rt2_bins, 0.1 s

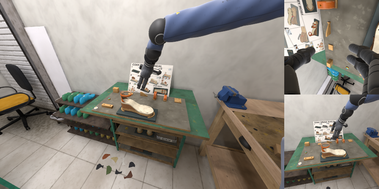R 781 -134 206, 56 8 -82, -76 45 -47, 80, tips 0 -52 177, 15 50 178, -15 50 178. Base. Head -9 30. Camera 144 -20 473, 86 -14 -50, -16 -99 0

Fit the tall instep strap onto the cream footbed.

0 138 111 120 133 135 130 122 128 128 128 128 128 128 128 128 128 128 128 128 128 128
